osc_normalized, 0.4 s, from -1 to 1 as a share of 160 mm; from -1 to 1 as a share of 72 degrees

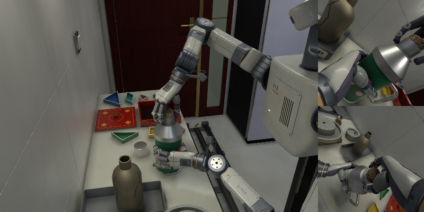R 495 -132 240, 0 -1 -100, 89 46 -1, 58, tips 15 10 125, 23 83 126, 6 83 125, -10 40 66, -21 39 60. L 502 -128 114, 28 -96 -9, -96 -28 0, 96, tips 0 17 118, 21 -99 123, 3 -99 124, -14 -98 120, -30 -124 85. Base. Camera 637 697 750, -11 -87 -48, -99 15 -4

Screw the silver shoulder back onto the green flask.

[0.005, -0.004, -0.001, 0.004, -0.006, 0.216, -0.20, 0.000, 0.000, 0.000, 0.000, 0.000, 0.000, 0.000, 0.000, 0.000, 0.000, 0.000, 0.000, 0.000, 0.000, 0.000, 0.000, 0.000, 0.000, 0.000, 0.000, 0.000, -0.79, 0.000, 0.000, 0.000, 0.000, 0.000, 0.000, 0.000, 0.000, 0.000, 0.000, 0.000, 0.000, 0.000, 0.000, 0.000, 0.000, 0.000, 0.000]
